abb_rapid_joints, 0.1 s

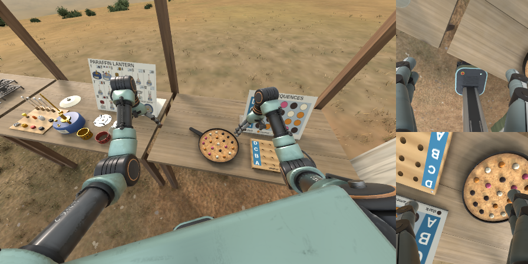R joints 22 29 93 30 -114 -89, 504 -404 211, 0 0 -100, 0 100 0, 126, tips 0 -75 146, 12 74 147, -12 74 147. L joints 48 -10 66 -8 -114 95, 627 150 268, 0 0 -100, 0 -100 0, 126, tips 0 75 145, 12 -74 147, -12 -74 147. Torso joints 859. Base. Camera 127 -19 793, 59 -14 -79, -23 -97 0
T_ROB_R: MoveAbsJ [22.1,29.4,92.6,30.0,-114.3,-88.7], vmax, fine, tool0;
T_ROB_R: g_MoveTo 126.1;
T_ROB_R: Set_thumb [0.0,-74.9,145.6];
T_ROB_R: Set_index [11.5,73.7,146.7];
T_ROB_R: Set_middle [-11.5,73.7,146.7];
T_ROB_L: MoveAbsJ [48.3,-10.4,65.5,-7.6,-114.1,94.7], vmax, fine, tool0;
T_ROB_L: g_MoveTo 126.1;
T_ROB_L: Set_thumb [0.0,75.1,145.4];
T_ROB_L: Set_index [11.5,-74.1,146.5];
T_ROB_L: Set_middle [-11.5,-74.1,146.5];
Set_torso [859.3];
Set_base [0.0,0.0,0.0];

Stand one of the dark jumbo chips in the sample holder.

T_ROB_R: MoveAbsJ [22.3,29.2,92.1,29.7,-114.1,-88.4], vmax, fine, tool0;
T_ROB_R: g_MoveTo 123.6;
T_ROB_R: Set_thumb [0.0,-68.9,145.6];
T_ROB_R: Set_index [11.5,67.6,146.7];
T_ROB_R: Set_middle [-11.5,67.6,146.7];
T_ROB_L: MoveAbsJ [48.5,-10.3,65.0,-7.4,-113.9,94.8], vmax, fine, tool0;
